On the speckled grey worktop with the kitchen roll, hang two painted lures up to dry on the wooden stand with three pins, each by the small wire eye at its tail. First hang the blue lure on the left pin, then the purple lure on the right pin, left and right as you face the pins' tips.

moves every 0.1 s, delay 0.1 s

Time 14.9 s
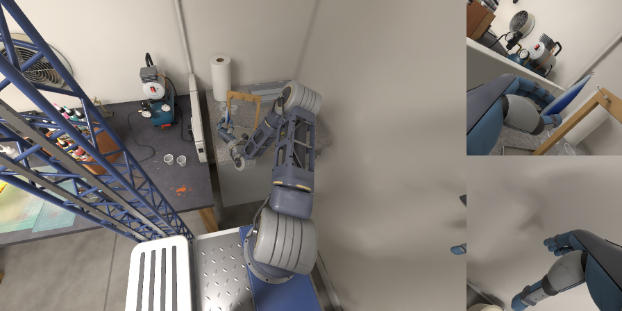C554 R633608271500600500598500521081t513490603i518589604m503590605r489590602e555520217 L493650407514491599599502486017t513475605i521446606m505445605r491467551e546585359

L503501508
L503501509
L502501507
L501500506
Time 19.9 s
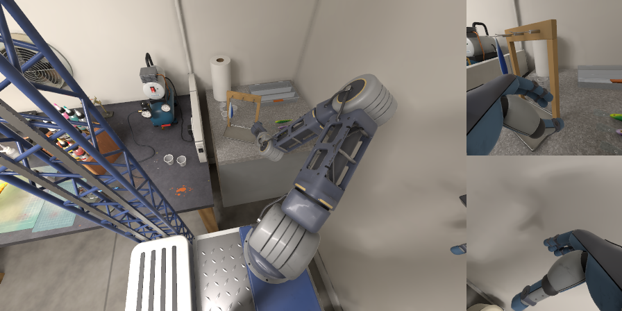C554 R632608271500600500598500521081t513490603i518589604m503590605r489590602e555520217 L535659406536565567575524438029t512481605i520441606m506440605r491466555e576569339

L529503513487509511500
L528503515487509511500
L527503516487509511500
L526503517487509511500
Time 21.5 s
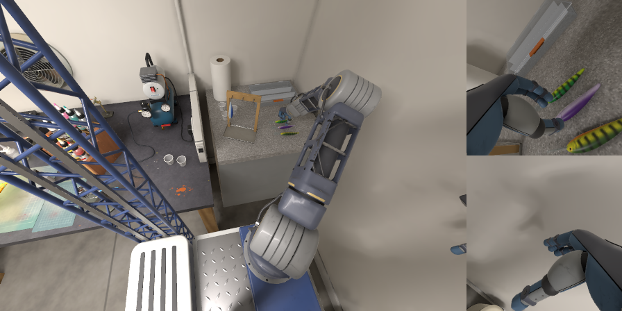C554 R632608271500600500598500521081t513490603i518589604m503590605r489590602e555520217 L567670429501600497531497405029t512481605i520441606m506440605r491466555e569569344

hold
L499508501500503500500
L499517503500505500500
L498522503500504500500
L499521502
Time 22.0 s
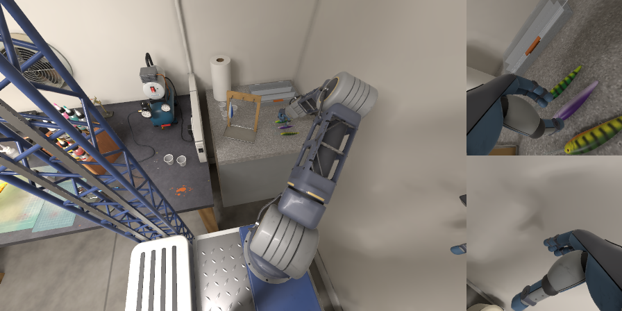C554 R632608271500600500598500521081t513490603i518589604m503590605r489590602e555520217 L567674430501600497528497404029t512481605i520441606m506440605r491466555e568572346

L499518500
L500512499
hold
L500503498500501500500
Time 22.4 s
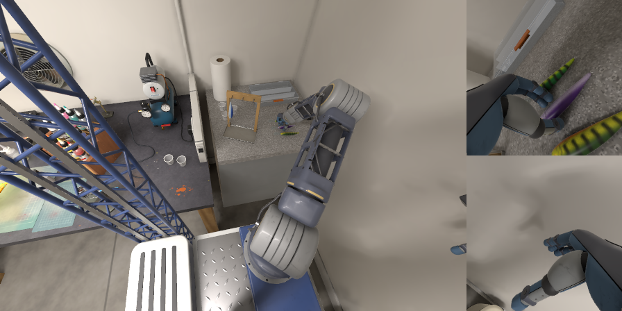C554 R632608271500600500598500521081t513490603i518589604m503590605r489590602e555520217 L567681430501600497526497404028t512481605i519441606m506440605r491466555e569577348

hold
Li501498500
Lt500494500i501505500m500505500
hold
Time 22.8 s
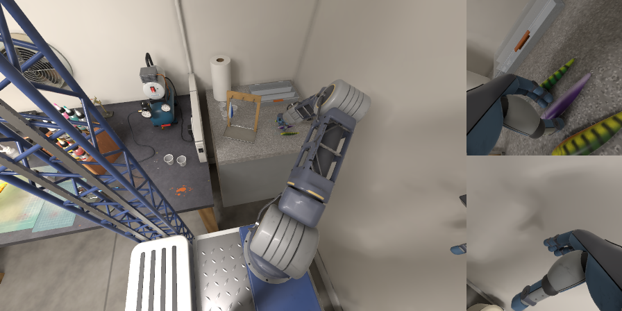C554 R633608271500600500598500521081t513490603i518589604m503590605r489590602e555520217 L567681431501600498526498403028t512481605i519442605m505441605r491466555e570577348

Lt500494500i500505500m500505500
Lt500500499i500501500m500505500
Lt500501500m500505500
Lt501495499i500504499m500501499
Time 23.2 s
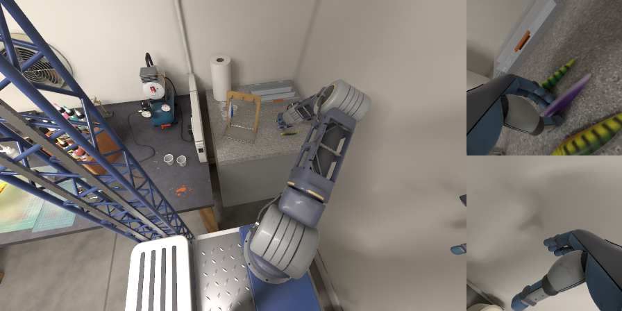C554 R633608271500600500598500521081t513490603i518589604m503590605r489590602e555520217 L567681431501600498526498403020t512477605i520444606m506446606r491466555e570577348

Lt501490498i499505499m500501499r500500498
hold
L499501498r500500498
L499492498t500494499m499503499r500500498
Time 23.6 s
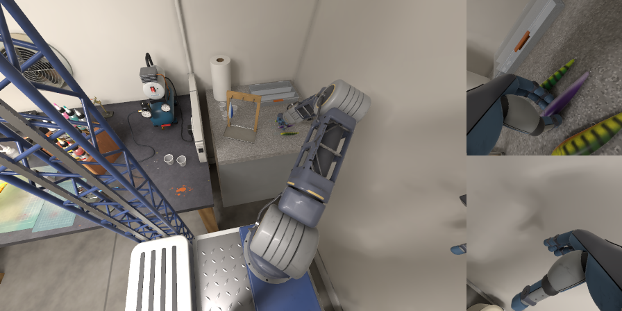C554 R633608271500600500598500521081t513490603i518589604m503590605r489590602e555520217 L567681431501600498526498403018t513476604i520444605m506446605r491466554e570577348

L499482498i500504499m499504498r500500498
L499476499r500500498
L499478499
L499487499r500499498
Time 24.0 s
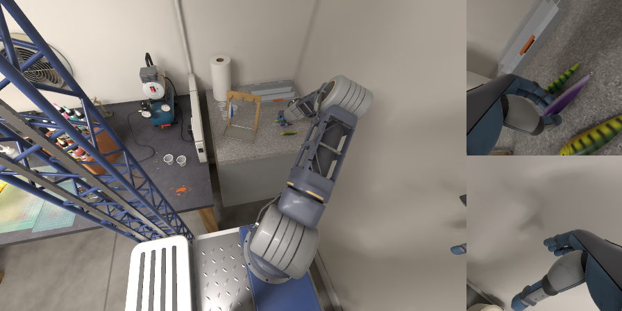C554 R632608271500600500598500521081t513490603i518589604m503590605r489590602e554520217 L567676430501600497525497403017t512476605i520446605m505446605r491466552e568573346

hold
hold
L498494498503497497500
L496490496506495495500
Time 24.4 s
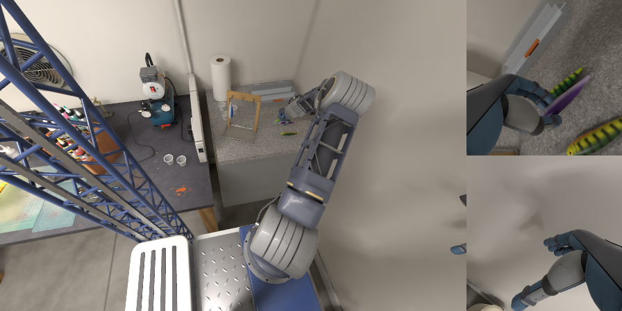C554 R632608271500600500598500521081t513490603i518589604m503590605r489590602e555520217 L567673430501600497525497403017t512476605i520446605m505446605r491465550e567571346

L493489493509493492500
L490489490511491491500
L488489487513490490500
L487490485513489489500
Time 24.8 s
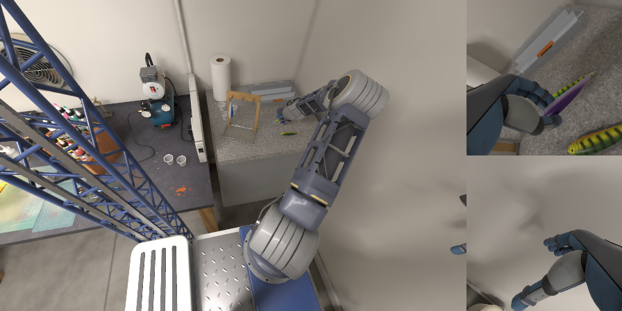C554 R632608271500600500598500521081t513490603i518589604m503590605r489590602e555520217 L564669428510599510535505407017t512476605i520446605m505446605r491465550e572567341

L484491484513489489500e524504484
L484492484513489490500
L484493483513490490500
L484493483513490490500
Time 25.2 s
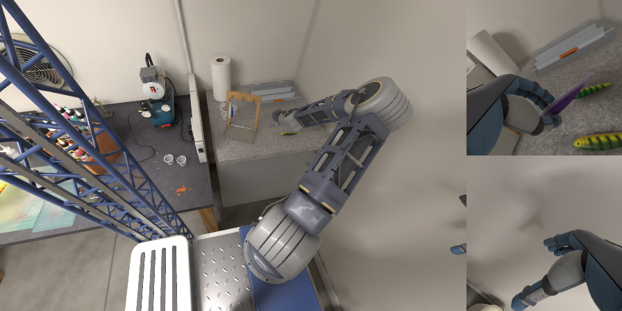C554 R632608271500600500598500521081t513490603i518589604m503590605r489590602e555520217 L559665422522592531551516416017t512476605i520446605m505446605r491465550e582568334

L483492483513490490500
L483493483514489490500
L482494483514489490500
L482494483513490490500t499493498i500502500m501503499r500500499
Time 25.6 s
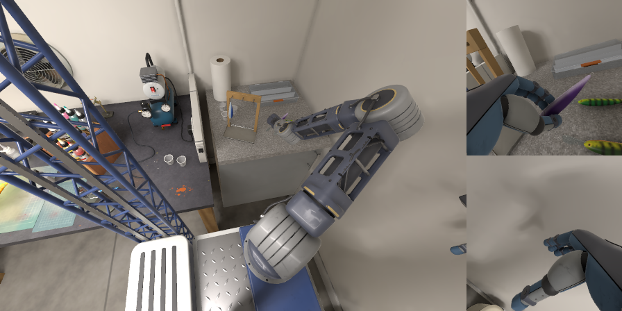C554 R632608271500600500598500521081t513490603i518589604m503590605r489590602e555520217 L553662416529580553566523429017t512476605i520446605m505446605r491465550e588571330

L482493484513490490500
L481493484513490490500
L481494485513490490500
L480493486513490489500
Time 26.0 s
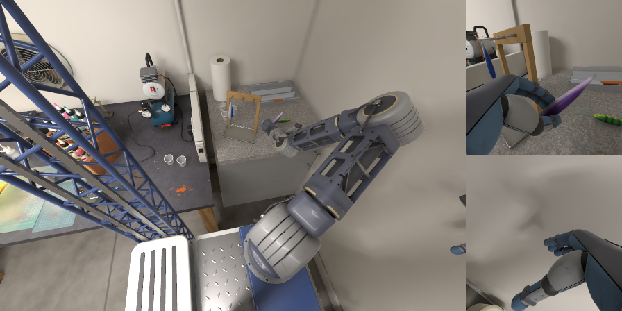C554 R632608271500600500598500521081t513490603i518589604m503590605r489590602e555520217 L545659410530564571579525444017t512475604i520446606m506445605r491465549e590574330

L480494486514490489500
L478494487514490490500
L478494488513490490500e499513507
L478493489513490489500e498511507
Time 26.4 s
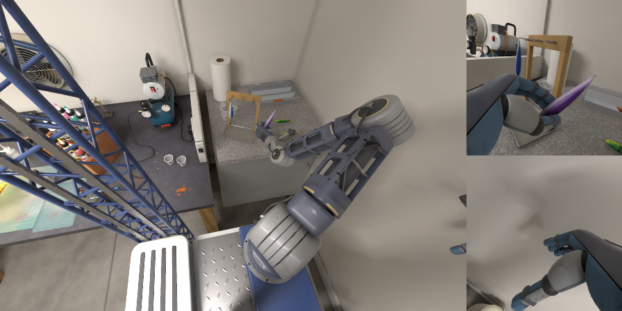C554 R632608271500600500598500521081t513490603i518589604m503590605r489590602e555520217 L537656404526543586590522462017t511475604i520446606m506445605r491465549e590578333

L478494491513490489500t501494499m499505498
L478494492513490489500
L478495494513490490500
L479496497513490490500
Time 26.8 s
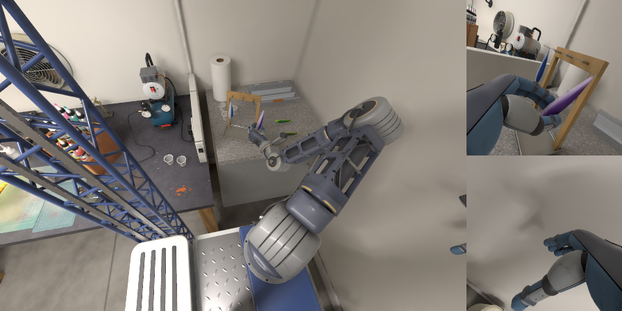C554 R632608271500600500598500521081t513490603i518589604m503590605r489590602e555520217 L527652401518522596597513479017t512475604i520446606m505445605r491465549e588582337

L481496501513491490500
L485497504512492490500
L490498505509493492500
L495499505506495495500
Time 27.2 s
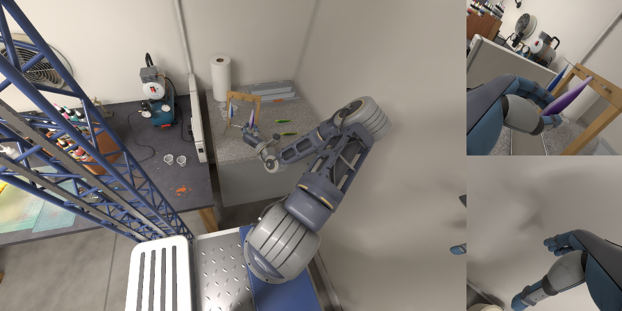C554 R632608271500600500598500521081t513490603i518589604m503590605r489590602e555520217 L519651401506501600600501494017t512475605i520446606m505446605r491465549e584585341

L499499503
hold
hold
L499499500
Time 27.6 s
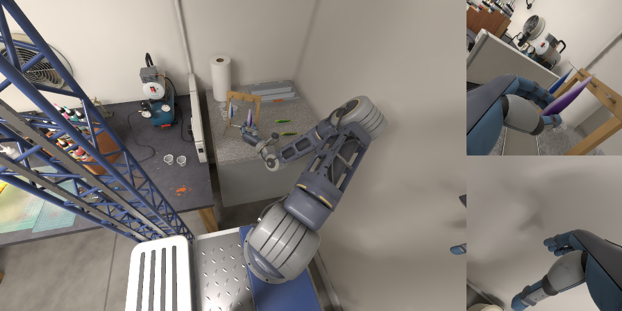C554 R632608271500600500598500521081t513490603i518589604m503590605r489590602e555520217 L518650402502496600600497498017t512475605i520446606m505446605r491465549e583585342

hold
L499499501
hold
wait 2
Lt501494498i499503499m500504499r500501501
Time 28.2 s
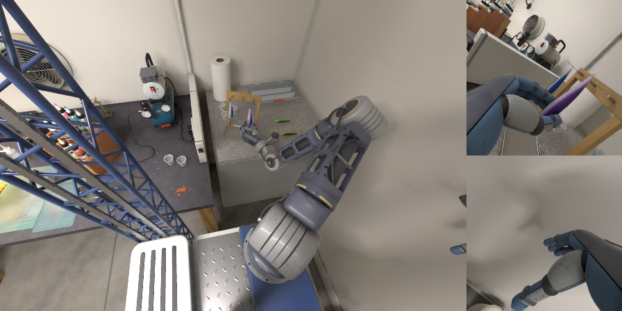C554 R632608271500600500598500521081t513490603i518589604m503590605r489590602e555520217 L518650403502496600600497498017t512475605i520446606m505446605r491465549e583585342

hold
hold
hold
Lr500501501
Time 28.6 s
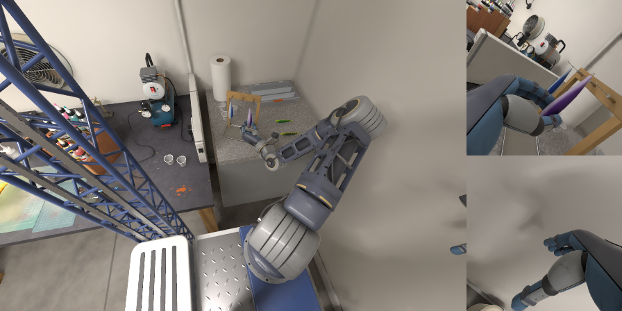C554 R632608271500600500598500521081t513490603i518589604m503590605r489590602e555520217 L518650403502496600600497498017t512475604i520446605m505446605r491466550e583585342

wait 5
L499499499
hold
hold
L501500498
L503500498
L503500500
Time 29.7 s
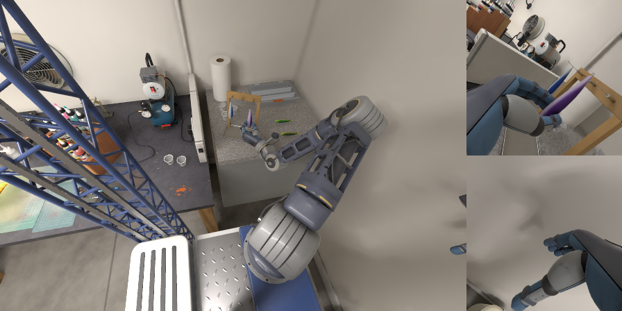C554 R632608271500600500598500521081t513490603i518589604m503590605r489590602e555520217 L519650402502496600600497498017t512475604i520446605m505446605r491467550e583585342

L502500501
L501501502
L501501503
hold
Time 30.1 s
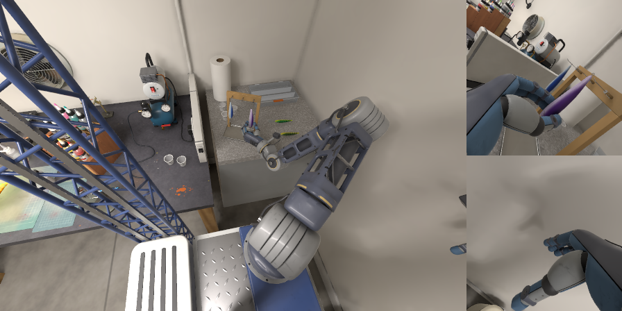C554 R632608271500600500598500521081t513490603i518589604m503590605r489590602e555520217 L520651403502496600600497498017t512475604i520446605m505446605r491467550e584586341

hold
hold
L499499501
L499500503
L499500504
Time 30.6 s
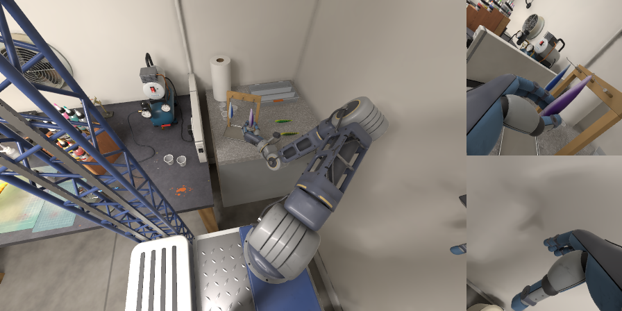C554 R632608271500600500598500521081t513490603i518589604m503590605r489590602e555520217 L520651404502496600600497498017t512475604i520446605m505446605r491467550e584586341

L500500503
L500500503
L500501504
L501500506
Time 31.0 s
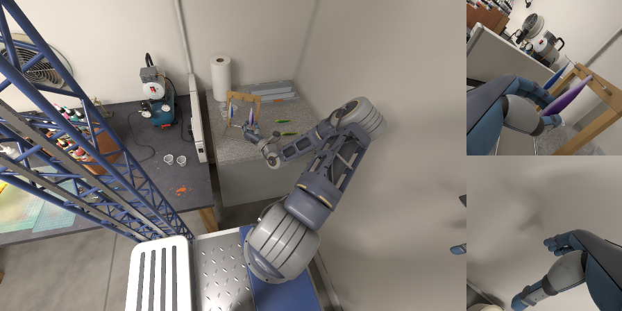C554 R632608271500600500598500521081t513490603i518589604m503590605r489590602e555520217 L520652406502496600600497498017t512475604i520446605m505446605r491467550e583586342

L501500507
L501499506
L500499504
L500499503
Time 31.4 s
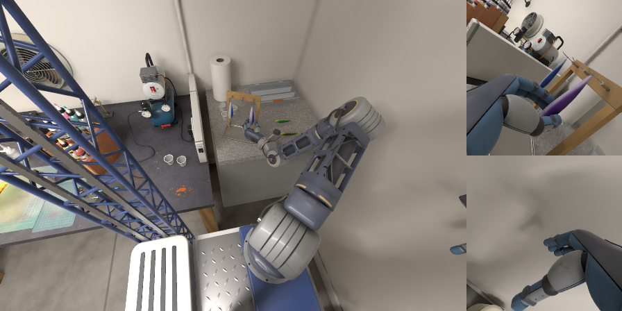C554 R632608271500600500598500521081t513490603i518589604m503590605r489590602e555520217 L521652409502496600600497498017t512475604i520446605m505446605r491467550e583587342

L500500502
hold
hold
hold
Lt500497499i500501499m500502499
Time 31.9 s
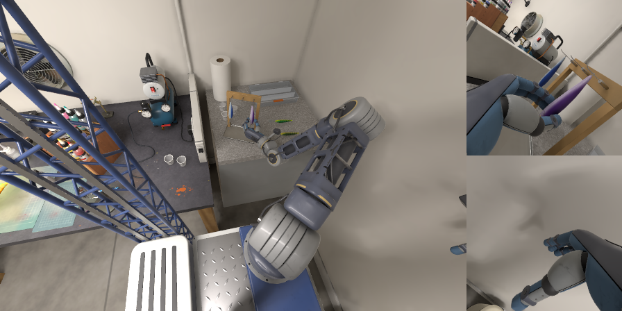C554 R632608271500600500598500521081t513490603i518589604m503590605r489590602e555520217 L521652410502496600600497498017t512475604i520446605m505446605r491467550e583587343

Lt500501500i500501500m500501500
Lt500502500i500498500m500498500
Lt500504500i500496500m500495500
Li500495500
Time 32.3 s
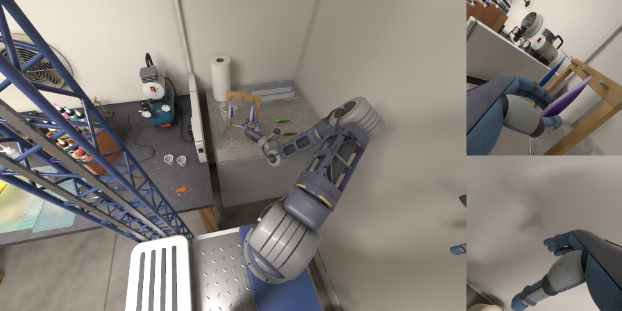C554 R632608271500600500598500521081t513490603i518589604m503590605r489590602e555520217 L521652410502496600600497498020t512478604i520445605m505444605r491467550e583587343

Li500496500r500500501
Lr500500503
Lt501501500r500500504
L499499495r500499503
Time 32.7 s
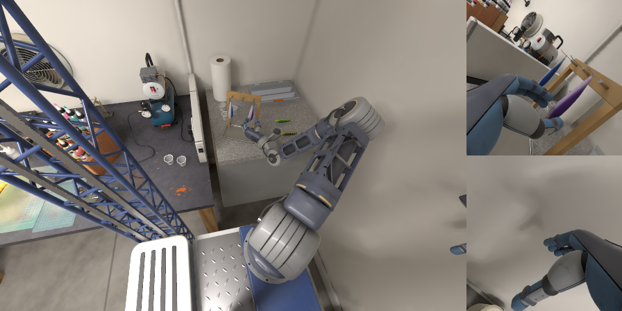C554 R632608271500600500598500521081t513490603i518589604m503590605r489590602e555520217 L521652410502496600600497498027t512480604i520441605m505441605r491467552e583587343

L499499486r500499502
L498500477
L497500471
L496500466
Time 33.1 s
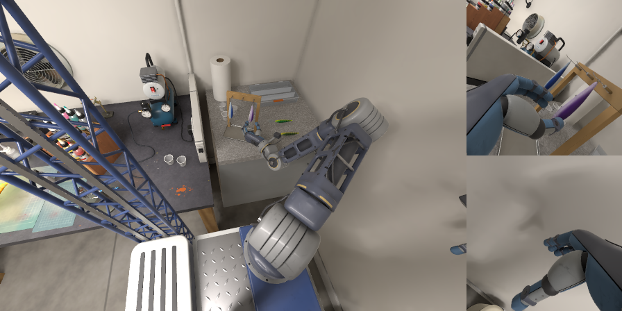C554 R632608271500600500598500521081t513490603i518589604m503590605r489590602e555520217 L521652403502496600600497498028t513481604i520440605m505441605r491466555e584587341

L495500463
L495500466
L495500474
L496500484
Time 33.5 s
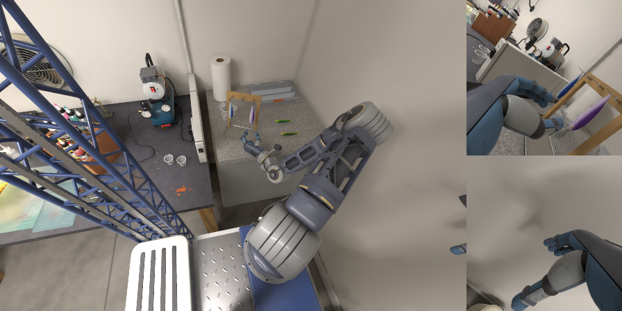C554 R632608271500600500598500521081t513490603i518589604m503590605r489590602e555520217 L520652389502496600600497498028t513481604i520440605m505441605r491466555e587588339

hold
hold
hold
hold
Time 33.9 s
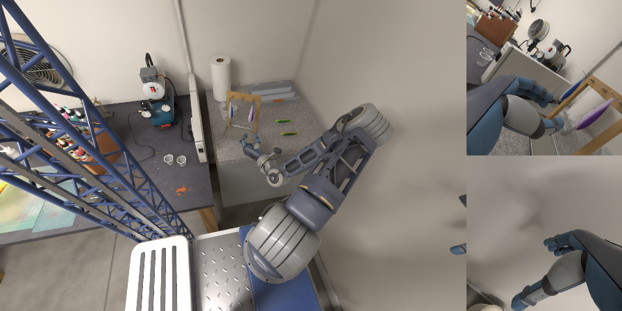C554 R632608271500600500598500521081t513490603i518589604m503590605r489590602e555520217 L519653386502496600600497498028t513481604i520440605m505441605r491466555e588589339

hold
hold
hold
hold
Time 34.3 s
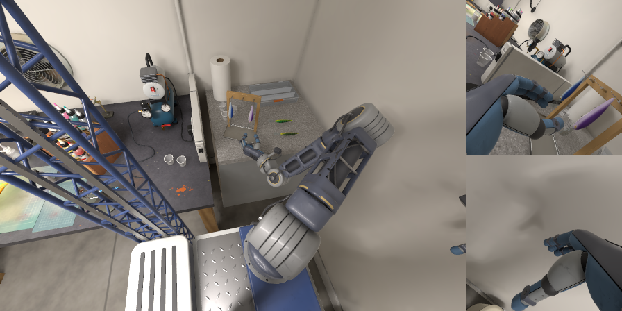C554 R632608271500600500598500521081t513490603i518589604m503590605r489590602e555520217 L519653386502496600600497498028t513481604i520440605m505441605r491466555e588589339

hold
hold
hold
hold
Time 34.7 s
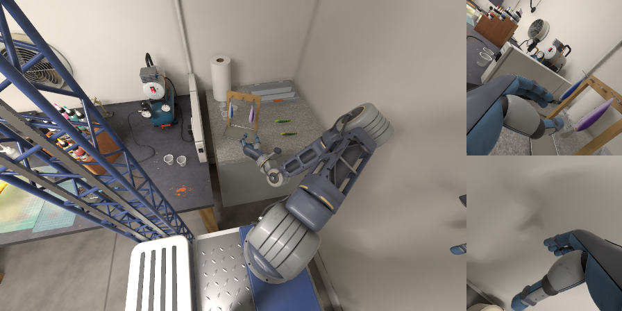C554 R632608271500600500598500521081t513490603i518589604m503590605r489590602e555520217 L519653386502496600600497498028t513481604i520440605m505441605r491466555e588589339

hold
hold
hold
hold
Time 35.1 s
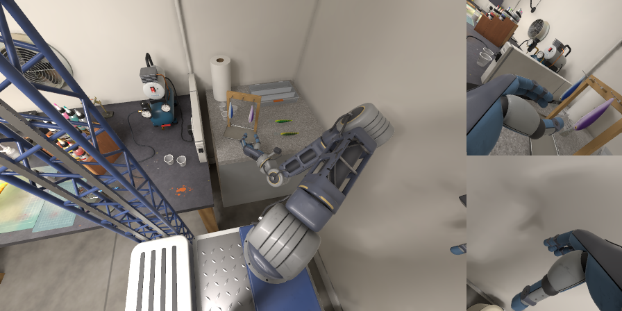C554 R632608271500600500598500521081t513490603i518589604m503590605r489590602e555520217 L519653386502496600600497498028t513481604i520440605m505441605r491466555e588589339

hold
hold
hold
hold
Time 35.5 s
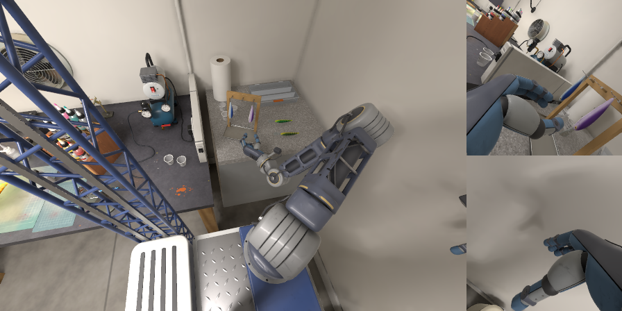C554 R632608271500600500598500521081t513490603i518589604m503590605r489590602e555520217 L519653386502496600600497498028t513481604i520440605m505441605r491466555e588589339

done
